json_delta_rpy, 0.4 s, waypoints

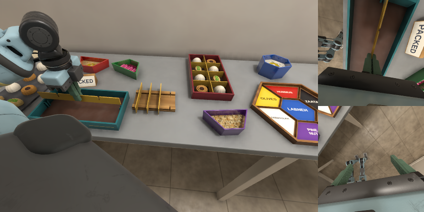R 396 -345 274, 0 0 -100, 0 -100 0, 110. L 320 474 69, 0 1 -100, 87 50 1, 2. Base. Camera 193 46 406, 55 39 -74, 58 -81 0

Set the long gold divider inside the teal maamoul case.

{"right": {"position": {"x": 0.3, "y": -0.2, "z": 0.0}}, "left": {"position": {"x": -0.1, "y": 0.0, "z": -10.0}, "rotation": {"roll": -0.6, "pitch": 0.2, "yaw": 0.4}, "grip": 0.00}}
